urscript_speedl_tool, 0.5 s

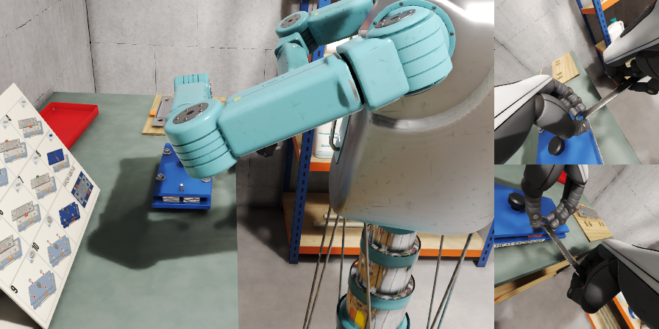R 61 560 1055, 0 100 1, -49 0 87, 0, tips 17 40 106, 19 50 107, 6 45 63. L -49 534 1036, 20 98 7, 14 4 -99, 16, tips 15 -31 125, 24 -61 125, 6 -62 126. Base. Camera 635, 2 49 87, 100 -5 0

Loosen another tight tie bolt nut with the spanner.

speedl(in_tool([0.000, 0.000, 0.000, 0.00, 0.00, 0.00]), a=5) # right
rq_move(255) # right
set_thumb([0.000, 0.000, 0.000]) # right
set_index([0.000, 0.000, 0.000]) # right
set_middle([0.000, 0.000, 0.000]) # right
speedl(in_tool([0.000, 0.000, 0.000, 0.00, 0.00, 0.00]), a=5) # left
rq_move(221) # left
set_thumb([0.000, 0.000, 0.000]) # left
set_index([0.000, 0.000, 0.000]) # left
set_middle([0.000, 0.000, 0.000]) # left
set_base([0.000, -0.004, 0.004])
